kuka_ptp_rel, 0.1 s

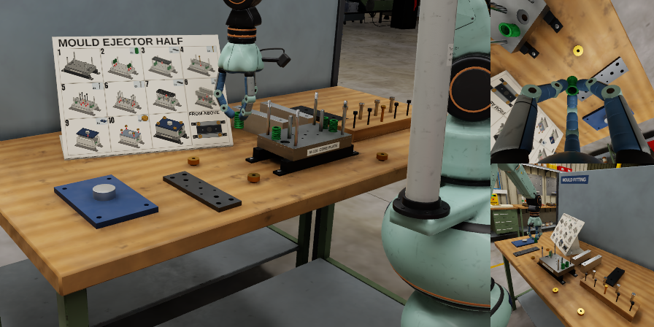R joints -31 17 110 -2 50 -76, 387 228 1053, -1 0 -100, -31 95 0, 16, tips 0 -16 146, 14 8 146, -14 8 147. Torso joints 318. Base. Camera -540 973 1380, 72 -60 -35, -63 -78 4

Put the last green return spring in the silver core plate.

PTP_REL {A1 2.83, A2 -2.09, A3 1.29, A4 0.23, A5 0.74, A6 -0.12}
GRIP(1.6)
SET_middle({middle_x -0.1, middle_y -0.3, middle_z -1.0})
